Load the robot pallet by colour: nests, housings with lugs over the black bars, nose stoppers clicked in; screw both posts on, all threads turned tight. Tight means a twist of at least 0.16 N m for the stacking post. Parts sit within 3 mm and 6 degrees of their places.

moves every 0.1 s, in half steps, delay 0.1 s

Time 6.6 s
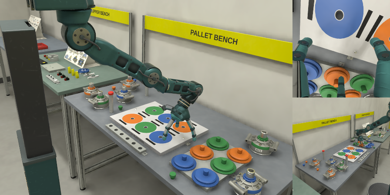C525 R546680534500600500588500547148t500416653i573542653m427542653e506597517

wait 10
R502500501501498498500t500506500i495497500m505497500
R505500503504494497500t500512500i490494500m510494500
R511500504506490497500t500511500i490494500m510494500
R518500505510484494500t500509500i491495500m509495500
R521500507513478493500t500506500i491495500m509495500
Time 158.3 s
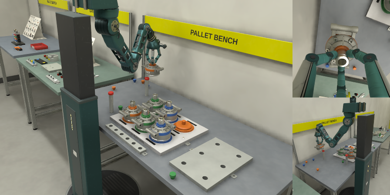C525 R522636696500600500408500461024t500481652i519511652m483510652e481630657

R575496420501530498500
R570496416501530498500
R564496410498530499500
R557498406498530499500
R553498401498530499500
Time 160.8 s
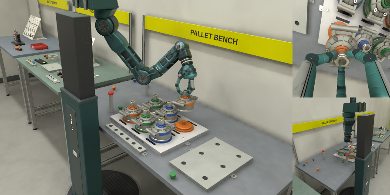C525 R559645577500600500461500592024t500481652i519511652m483510652e502629604

R499546469500528500500i464480473m535483474
R499556477500520500500i464480473m535483474
R498556487498512499500i464480473m535483474
R497550496i464480473m535483474
R499536502i464480473m535483474
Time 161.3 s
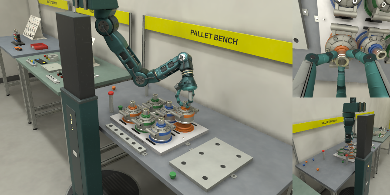C525 R558660572500600500477500597024t500481652i519511652m483510652e497632604

R499520502i464480473m535483474
R500506500i464480473m535483474
Ri464480473m535483475
Ri464480473m535483475
Ri464480473m535483475
Ri464480473m535483475
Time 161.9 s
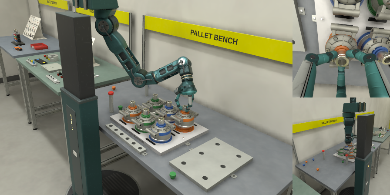C525 R559663572500600500476500597024t500481652i519511652m483510652e496633604

Ri464480473m535483475
R497496501i464480473m535483475
Ri464480473m535483475
R497496501i464480473m535483475
Ri464480473m535483475
R499496502i464480473m535483475
Ri464480473m535483475
R499498502502498501500i464480473m535483475
R499500502503494502500i464480473m535483475
R499502502503494502500i464480473m535484475
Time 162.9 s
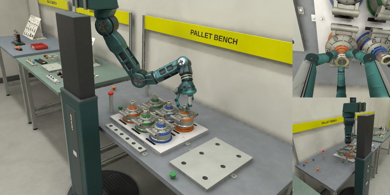C525 R558663572499600501475499597024t500481652i519511652m483510652e496633604

R499506502i464480473m535484475
R500506500i464480473m535484475
R500508500i464480473m535484475
R499508502i464480473m535484475
R497508501i464480473m535484475
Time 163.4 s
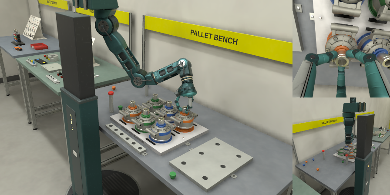C525 R558666572499600502473498596024t500481652i519511652m483510652e496633604

R497508501i464480473m535484475
R498508499i464480473m535484475
R500508500i464480473m535484475
R500508500i464480473m535484475
R499504502i464480473m535484475
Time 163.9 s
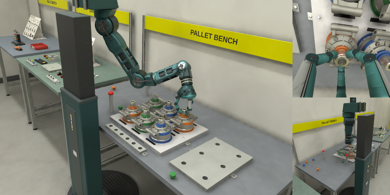C525 R558669572499600502473498596024t500481651i519511652m483510652e495634604

Ri464480473m535484475
R499504502i464480473m535484475
Ri464480473m535484475
Rt501525485i465481474m533484476
Rt500513494i482490490m518492491
Rt500499500i500500501m500500501
R499502502i501500500m499500500
Rt500499500i501501500m499501500
R500500500t500499499i501501499m499501499
R500498500t500498500i502501500m498501500
R499480502t500490500i508505500m491505500
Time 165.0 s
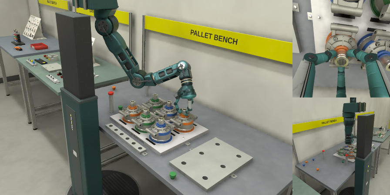C525 R558669572499600502473498596031t500477652i522513652m480511652e495634604

R498452503t500486500i511506500m488507500
R495446518500496500500t500489500i508505500m490506500
R489458535500490500500
R484474562500484500500
R479488587500480500500
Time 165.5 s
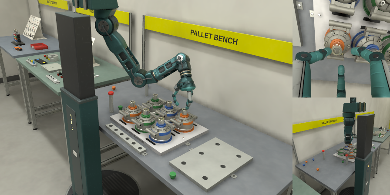C525 R556658580500600501467499594056t500464652i531518652m469518652e495634607

R477502602502476501500
R481510608502474501500
R483514608500474500500
R485518609500474500500
R487518610503474499500
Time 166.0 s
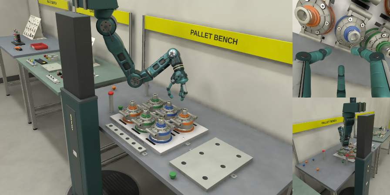C525 R551660609499600501445499584056t500464652i531518652m469518652e487639619

R488518610503474499500
R488518610500474500500
R487518610500474500500
R488516608502474501500
R488518608502474501500
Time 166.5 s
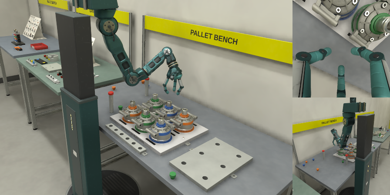C525 R547665639499600500426499568056t500464652i531518652m469518652e482640629

R487518610503474499500
R484518610503474499500
R481516608501474498500
R479516607501474498500
R475518605502474501500
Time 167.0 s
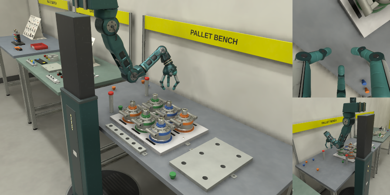C525 R543670668500600500412500548056t500464652i531518652m469518652e480638639

R473518606502474501500
R468516606501474498500
R461516602501474498500
R455518601502474501500
R451518599502474501500
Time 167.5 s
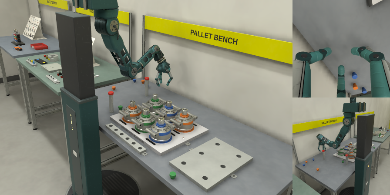C525 R535674694500600500404500527056t500464652i531518652m469518652e478636648

R447518594501474498500
R441518593501476498500
R438520582502478501500
R440518574502478501500
R448518560502482501500
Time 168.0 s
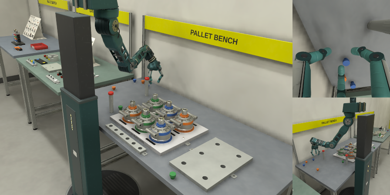C525 R518680720500600500400500502056t500464652i531518652m469518652e472630662

R457516545502486501500
R468514528500490500500
R481510517
R491508509
hold
